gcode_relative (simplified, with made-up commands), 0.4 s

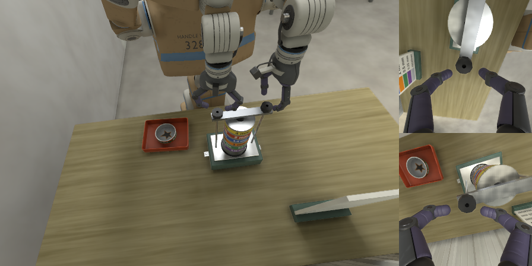R 403 -76 332, 0 0 -100, 46 89 0, 47, tips 0 -32 130, 0 32 131. L 428 83 347, 0 0 -100, -100 -8 0, 46, tips 0 31 145, 0 -31 146. Base. Camera 720 -190 774, -49 8 -87, 27 96 -6

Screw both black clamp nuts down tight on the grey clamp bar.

T1 G91 G1 X-63.3 Y-32.6 Z15.6 A0.1 B-0.3 C9.5 S83.7
T1 M100 (thumb) 0.0 -17.1 12.9
T1 M100 (index) 0.0 13.2 8.0
T2 G91 G1 X-37.7 Y37.0 Z15.2 A-0.1 B-0.1 C11.3 S84.7
T2 M100 (thumb) 0.0 14.6 0.5
T2 M100 (index) 0.0 -14.1 0.0
